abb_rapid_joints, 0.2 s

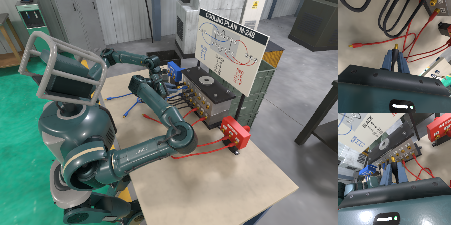R joints 112 20 -81 118 -126 92 113, 468 17 297, 87 17 -46, -4 -92 -40, 16. L joints 109 46 -93 105 -70 75 80, 460 120 167, 11 -36 -93, 34 -86 38, 16. Torso joints 324. Base. Camera 118 -634 808, 33 67 -67, 90 -44 1
T_ROB_R: MoveAbsJ [112.0,19.5,-81.1,117.8,-126.4,91.9,113.3], vmax, fine, tool0;
T_ROB_R: g_MoveTo 16.4;
T_ROB_L: MoveAbsJ [108.5,46.5,-93.2,105.0,-69.7,74.9,80.1], vmax, fine, tool0;
T_ROB_L: g_MoveTo 16.5;
Set_torso [323.8];
Set_base [0.0,0.0,0.0];

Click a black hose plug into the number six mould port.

T_ROB_R: MoveAbsJ [110.5,19.8,-83.4,114.1,-121.7,89.2,106.0], vmax, fine, tool0;
T_ROB_R: g_MoveTo 0.0;
T_ROB_L: MoveAbsJ [110.5,50.4,-93.6,107.0,-75.7,75.6,74.2], vmax, fine, tool0;
T_ROB_L: g_MoveTo 0.4;
